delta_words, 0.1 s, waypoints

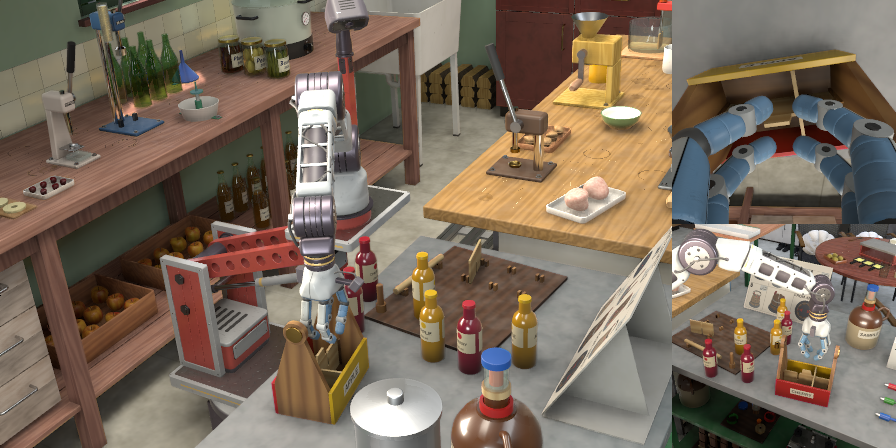R -96 951 1453, 1 100 -1, -48 -1 -88, 14, tips 18 -16 146, 18 15 147, -18 15 146, -18 -15 146. Base. Camera 1110, -4 44 90, 100 8 0

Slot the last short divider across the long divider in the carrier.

R right 24 up 18 away 8 cw 1 open 2t500499500i500501500m500501500r500499500 B500500500
